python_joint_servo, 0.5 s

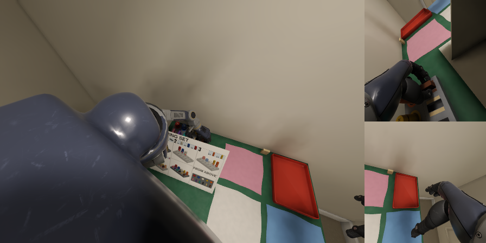R joints 59 57 -62 119 44 -98 34, 461 -239 377, 0 0 -100, 100 0 0, 96, tips 15 -12 123, 21 106 124, 4 106 125, -13 107 122, -28 104 102. L joints 72 55 -111 64 109 -45 -82, 443 294 48, -2 -3 -100, -52 86 -2, 19, tips 15 -30 124, 24 -64 125, 6 -64 125, -10 -41 64, -22 -40 58. Torso joints 727. Base. Head 52 52. Camera 80 60 801, 38 48 -79, 79 -62 0
right.servo_j([1.036, 0.997, -1.085, 2.080, 0.769, -1.713, 0.596])
right.gripper.move(0.096)
right.move_thumb(0.015, -0.012, 0.123)
right.move_index(0.021, 0.106, 0.124)
right.move_middle(0.004, 0.106, 0.125)
right.move_ring(-0.013, 0.107, 0.122)
right.move_little(-0.028, 0.104, 0.102)
left.servo_j([1.249, 0.958, -1.938, 1.112, 1.903, -0.779, -1.423])
left.gripper.move(0.019)
left.move_thumb(0.015, -0.030, 0.124)
left.move_index(0.024, -0.064, 0.125)
left.move_middle(0.006, -0.064, 0.125)
left.move_ring(-0.010, -0.041, 0.064)
left.move_little(-0.022, -0.040, 0.058)
torso.move(0.727)
base.move(0.000, 0.000, 0.000)
head.move(0.906, 0.909)

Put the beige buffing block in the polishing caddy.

right.servo_j([1.034, 1.000, -1.081, 2.079, 0.772, -1.716, 0.597])
left.servo_j([1.273, 1.029, -1.960, 1.209, 1.904, -0.773, -1.342])
left.gripper.move(0.021)
left.move_thumb(0.015, -0.027, 0.124)
left.move_index(0.024, -0.067, 0.125)
left.move_middle(0.006, -0.067, 0.125)
left.move_ring(-0.010, -0.040, 0.066)
left.move_little(-0.021, -0.039, 0.059)
torso.move(0.726)
